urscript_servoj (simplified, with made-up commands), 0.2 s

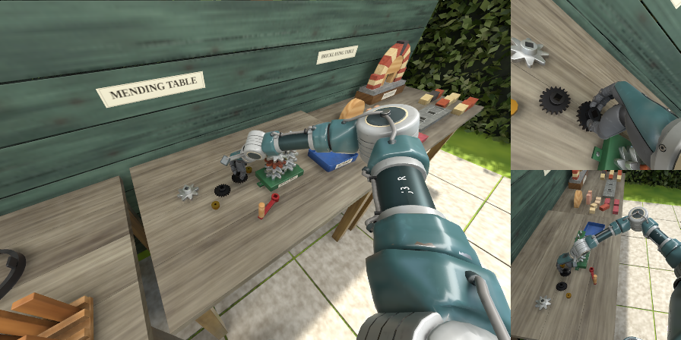R joints 100 44 -121 88 69 -36 48, 656 -182 55, 0 0 -100, 98 20 0, 23, tips 15 27 124, 24 64 125, 6 65 125, -10 43 56, -22 42 51. Torso joints 627. Base. Head -23 42. Camera 132 -36 575, 68 -28 -68, -39 -92 0
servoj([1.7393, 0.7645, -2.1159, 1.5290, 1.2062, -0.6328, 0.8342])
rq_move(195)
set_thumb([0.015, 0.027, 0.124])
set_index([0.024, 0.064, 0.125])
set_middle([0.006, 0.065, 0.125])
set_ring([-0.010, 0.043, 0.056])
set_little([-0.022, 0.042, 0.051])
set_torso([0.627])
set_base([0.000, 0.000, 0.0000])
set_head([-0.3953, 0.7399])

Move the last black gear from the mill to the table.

servoj([1.6936, 0.7564, -2.1116, 1.5136, 1.1506, -0.6082, 0.8724])
rq_move(235)
set_thumb([0.017, 0.057, 0.113])
set_index([0.022, 0.050, 0.121])
set_middle([0.005, 0.050, 0.119])
set_little([-0.021, 0.042, 0.051])
set_base([0.000, 0.000, -0.0002])
